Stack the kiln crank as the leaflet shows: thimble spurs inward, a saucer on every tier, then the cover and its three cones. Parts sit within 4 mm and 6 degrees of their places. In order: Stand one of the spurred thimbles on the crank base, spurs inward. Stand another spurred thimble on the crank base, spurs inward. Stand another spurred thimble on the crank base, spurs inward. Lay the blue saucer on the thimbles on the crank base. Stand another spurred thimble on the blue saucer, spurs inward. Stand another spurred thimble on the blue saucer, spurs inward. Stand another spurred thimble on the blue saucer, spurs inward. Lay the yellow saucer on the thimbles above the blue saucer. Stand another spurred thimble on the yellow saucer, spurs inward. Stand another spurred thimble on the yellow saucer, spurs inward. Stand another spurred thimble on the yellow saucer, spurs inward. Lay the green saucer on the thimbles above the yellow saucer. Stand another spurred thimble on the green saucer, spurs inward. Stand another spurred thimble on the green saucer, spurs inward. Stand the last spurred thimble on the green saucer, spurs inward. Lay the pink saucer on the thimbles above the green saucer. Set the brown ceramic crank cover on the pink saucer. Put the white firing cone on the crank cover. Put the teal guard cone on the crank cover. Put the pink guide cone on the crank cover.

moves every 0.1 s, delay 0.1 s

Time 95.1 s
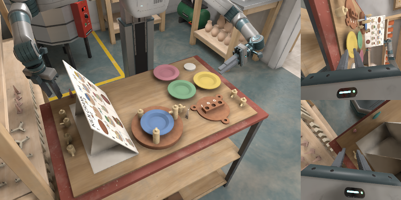C545 R389679432505599514596499473044e357599502 L595689497420541455464409480021e635657612

R516513473
R509511485
R504508493
R502506497
hold
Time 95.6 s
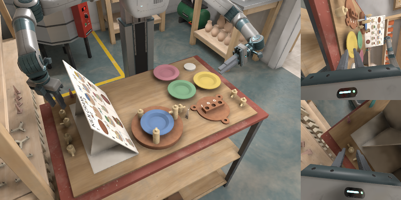C545 R393684425504599514596499473044e364600495 L595689497420541455464409480021e636657612

R502501500
hold
hold
R500499501
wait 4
R501498502
R502498502
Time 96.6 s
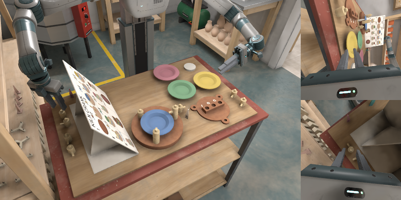C545 R393685424504599514596499473044e364600495 L595689497420541455464409480021e636657612

hold
hold
hold
R501507501499500501500
R501515501
R500523501
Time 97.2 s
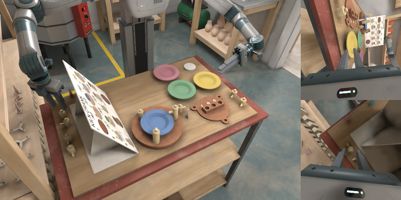C545 R394686424504599513596500473044e364601494 L595689497420541455464409480021e635657612

R500525501
R500521501
R500516502
R500509501
R500505501500501500460
